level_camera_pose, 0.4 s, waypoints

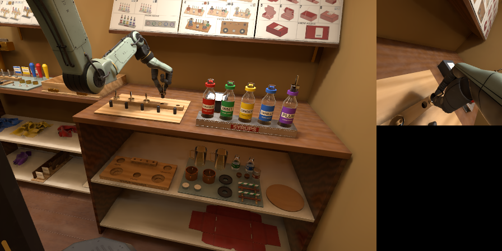R -113 323 1053, 5 100 2, 92 -6 38, 0, tips 19 43 148, 22 65 150, 8 54 76, -13 51 68. Base. Camera 439, 2 45 89, 100 -4 0
R472581513505600502592494538000t500500500i500500500m500500500r500500500 B500500500

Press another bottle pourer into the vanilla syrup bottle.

R486565507505600502592495539000t502512496i502488496m500499500
